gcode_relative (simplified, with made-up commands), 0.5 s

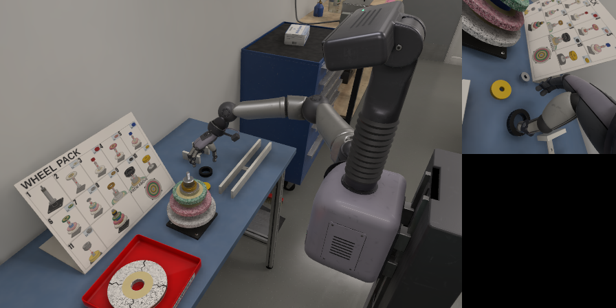R 575 -239 79, -1 2 -100, 68 74 1, 63, tips 13 2 104, 19 77 105, 5 77 105, -9 34 55. Base. Camera 38 558 806, 38 -71 -59, -88 -47 0

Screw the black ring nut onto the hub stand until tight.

G91 G1 X5.2 Y-13.1 Z-9.9 A-0.2 B-0.4 C2.3 S62.6
